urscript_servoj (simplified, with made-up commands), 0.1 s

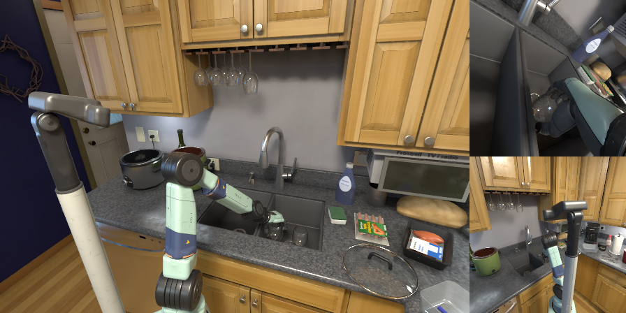R joints -54 20 -34 120 -24 -3 38, 498 197 880, 16 3 -99, 96 22 16, 62, tips 16 9 124, 22 86 125, 4 86 125, -12 82 122, -28 83 109. Camera -17 -574 1659, 36 84 -40, 91 -41 -4
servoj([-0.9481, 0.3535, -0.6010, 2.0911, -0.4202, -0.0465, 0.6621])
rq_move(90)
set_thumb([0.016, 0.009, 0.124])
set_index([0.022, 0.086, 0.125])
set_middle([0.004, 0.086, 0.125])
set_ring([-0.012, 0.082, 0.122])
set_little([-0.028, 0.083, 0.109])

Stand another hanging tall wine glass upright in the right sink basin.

servoj([-0.9458, 0.3634, -0.5993, 2.0915, -0.4187, -0.0518, 0.6633])
rq_move(126)
set_thumb([0.016, 0.010, 0.124])
set_index([0.022, 0.086, 0.126])
set_middle([0.004, 0.085, 0.125])
set_ring([-0.012, 0.082, 0.123])
